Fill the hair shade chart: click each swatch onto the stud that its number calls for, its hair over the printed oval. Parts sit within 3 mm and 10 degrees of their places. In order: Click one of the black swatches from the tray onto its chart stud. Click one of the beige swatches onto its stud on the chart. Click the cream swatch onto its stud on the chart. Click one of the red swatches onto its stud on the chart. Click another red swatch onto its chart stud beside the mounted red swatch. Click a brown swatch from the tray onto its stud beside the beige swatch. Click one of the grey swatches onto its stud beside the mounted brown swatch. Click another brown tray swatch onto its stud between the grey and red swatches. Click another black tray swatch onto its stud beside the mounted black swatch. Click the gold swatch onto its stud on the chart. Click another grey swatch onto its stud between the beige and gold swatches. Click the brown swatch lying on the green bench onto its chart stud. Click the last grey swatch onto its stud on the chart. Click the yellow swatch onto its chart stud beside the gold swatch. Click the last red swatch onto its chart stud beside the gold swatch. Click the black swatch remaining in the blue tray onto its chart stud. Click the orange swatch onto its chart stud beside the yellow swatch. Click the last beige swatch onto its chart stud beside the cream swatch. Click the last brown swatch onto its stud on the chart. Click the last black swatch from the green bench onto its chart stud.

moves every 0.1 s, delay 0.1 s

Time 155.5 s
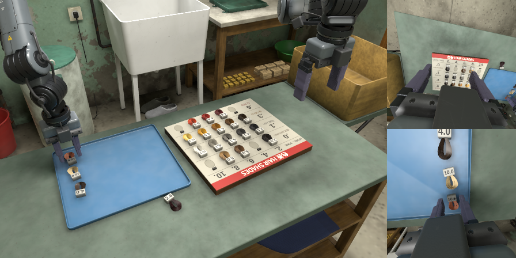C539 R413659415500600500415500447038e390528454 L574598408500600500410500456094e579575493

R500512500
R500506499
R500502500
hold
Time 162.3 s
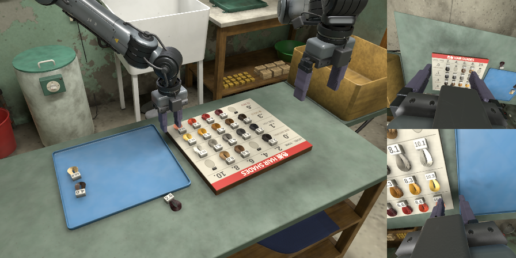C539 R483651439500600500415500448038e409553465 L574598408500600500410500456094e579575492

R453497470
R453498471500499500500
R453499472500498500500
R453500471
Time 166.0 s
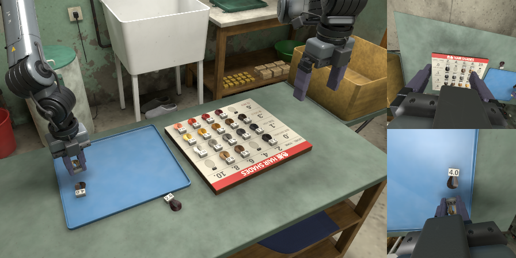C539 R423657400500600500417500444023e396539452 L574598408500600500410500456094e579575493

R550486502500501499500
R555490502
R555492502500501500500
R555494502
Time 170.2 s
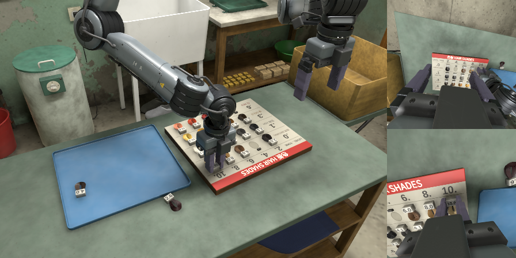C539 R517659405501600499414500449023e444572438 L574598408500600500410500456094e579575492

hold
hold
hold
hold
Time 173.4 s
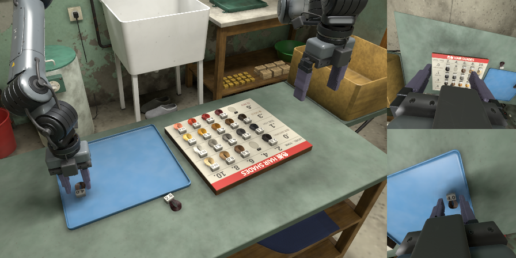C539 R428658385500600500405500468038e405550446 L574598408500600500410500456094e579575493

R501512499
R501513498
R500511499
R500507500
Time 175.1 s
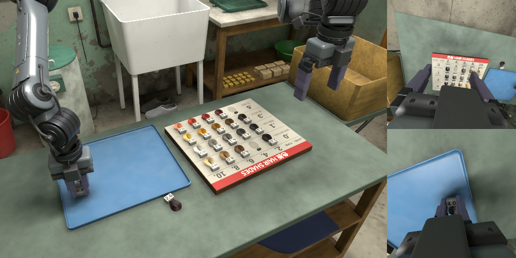C539 R428663385500600500405500468023e407551445 L574598408500600500410500456094e579575493

R526479508500498500500
R540482512500498500500
R547487515501498500500e507507504
R550491516501497500500
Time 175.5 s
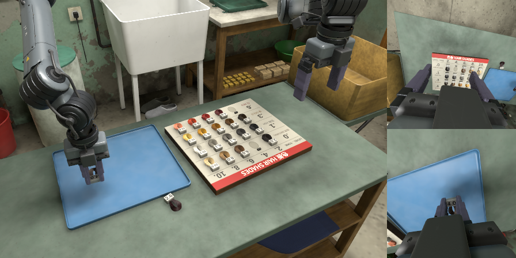C539 R438654388500600499406500466023e406551449 L574598408500600500410500456094e579575493

R551493516
R551495517500498500500
R551496516500497499500
R551496516
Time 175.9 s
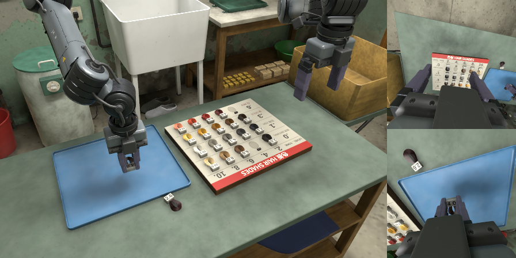C539 R461650396500600500407500463023e412556450 L574598408500600500410500456094e579575493

R551497516500498500500
R552498516500497500500
R551498517
R551498517500498500500
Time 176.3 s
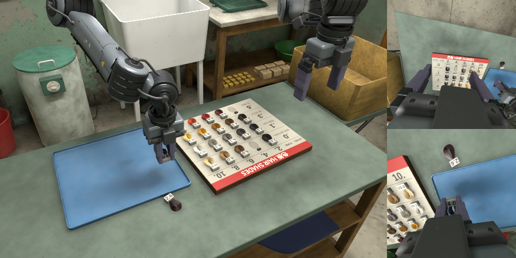C539 R486649404500600500409500459023e424564451 L574598408500600500410500456094e579575493

R551499516500497500500
R551500516500497500500
R551500516500498500500
R551500516500498499500
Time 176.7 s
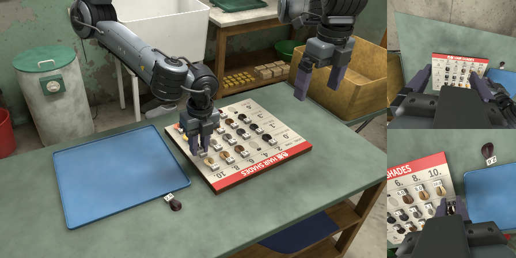C539 R509648411500600500411500455023e437571451 L574598408500600500410500456094e579575493

R551501516500498499500
R550502516500498500500
R550502516500497500500e535506483
R549503516
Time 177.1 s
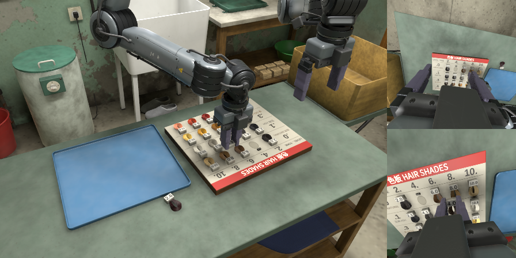C539 R531649419500600500412500452023e451574447 L574598408500600500410500456094e579575493

R546505514500498500500
R538507513
R528509509500498499500
R514510504
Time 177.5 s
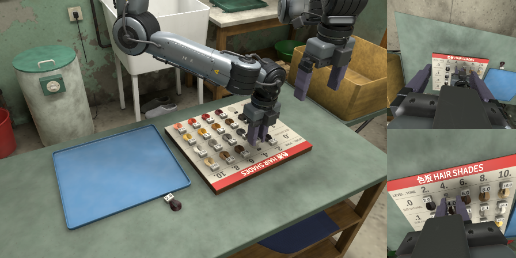C539 R550651425499600500414499450023e466575440 L575598408500600500410500456094e579575492

R504510501
R500507501
hold
hold
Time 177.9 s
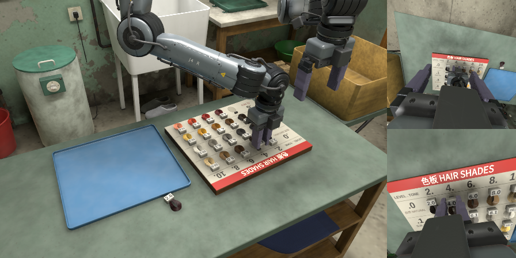C539 R552655426500600500414500449023e469575437 L574598408500600500410500456094e579575493

hold
R499503500
R499507500
R500507500
R500506500
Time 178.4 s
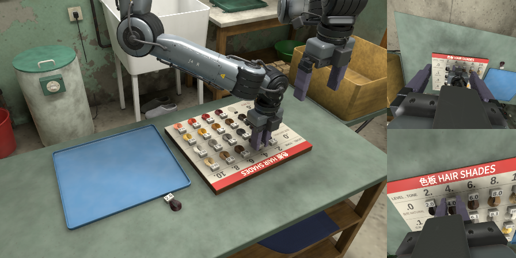C539 R552656426500600500414500449023e469575436 L574598408500600500410500456094e579575493

R498509501
R496512502
R494513502
R491516503
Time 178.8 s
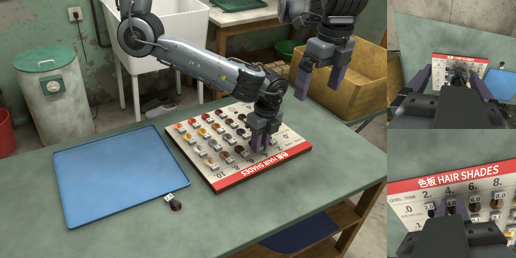C539 R552659425501600500414500449023e470574435 L575598408500600500410500456094e579575493

R490517503
hold
R493512503501500502500
R497506501
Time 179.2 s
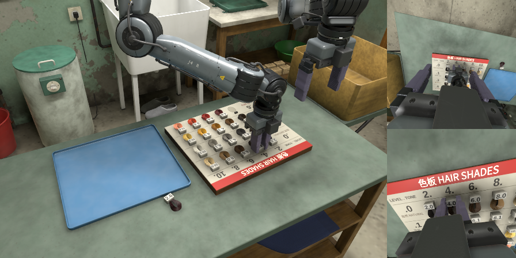C539 R552659425502600499414501449023e469574435 L575599408500600500410500456094e579575493

R499502500
R500500500
R500499500
hold
hold
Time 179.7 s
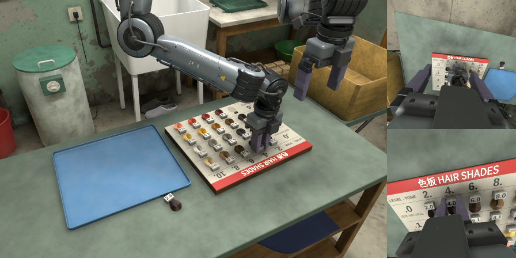C539 R552659425501600500414501449023e470575435 L574598408500600500410500456094e579575492

R500499500500500501510
R500499500500500501508
hold
hold
hold
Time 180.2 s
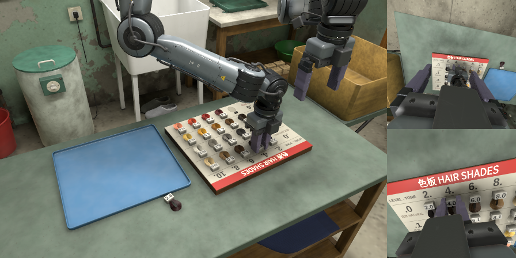C539 R552659425501600500414501449023e470574435 L574598408500600500410500456094e579575492

hold
R500496500
R500487500
R495483497500508500500
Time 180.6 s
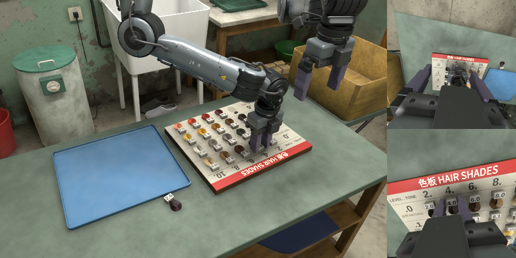C539 R552658425500600500414500449031e470575436 L574598408500600500410500456094e579575492

R485485490500521500500
R474490483500533500500e479502518
R466493478500542500500e476501520
R463495475500547500500
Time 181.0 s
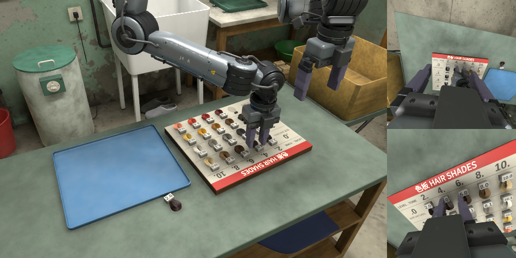C539 R546651421500600500403500476031e464576443 L574598408500600500410500456094e579575493

R461497475500548501500
R462498475500547501500
R463499474499547500500
R462500474499547500500
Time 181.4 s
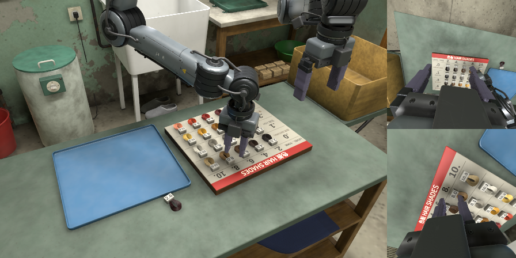C539 R530650410500600501411500546031e455575454 L574598408500600500410500456094e579575492

R461501475499547500500
R463502475500547500500
R463503474500547500500
R463503474499547501500
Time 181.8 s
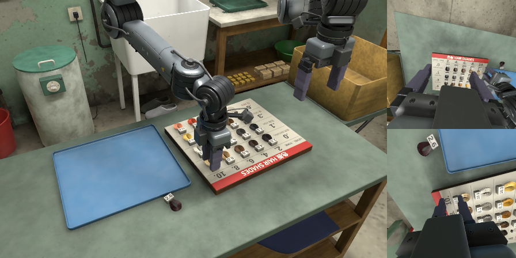C539 R515650400500600500457500590031e454574464 L574598408500600500410500456094e579575492

R463504474499547501500
R465507475499545500500e513501500
R469508478500541500500
R474510481500536501500
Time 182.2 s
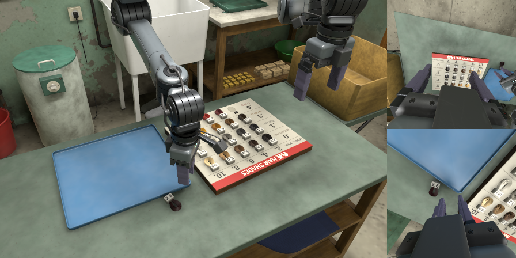C539 R496652387501600500535500594031e460574467 L574598408500600500410500456094e579575493

R482513486500529501500
R489513492499519500500
R496511497499508500500
R500508500
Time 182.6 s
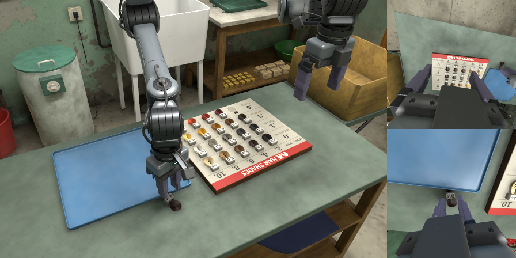C539 R487657381500600501571499571031e466575465 L574598408500600500410500456094e579575493

hold
R500501499
R500500499500500500500
hold
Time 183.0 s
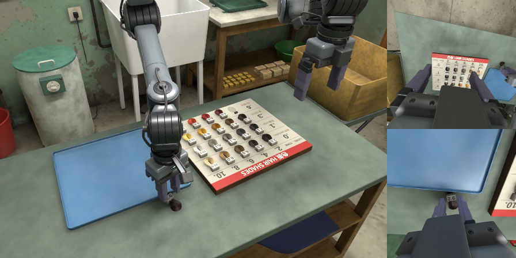C539 R487659381500600500573500568031e466575464 L574598408500600500410500456094e579575493

R501501499
R502504498
R502507497
R501509498
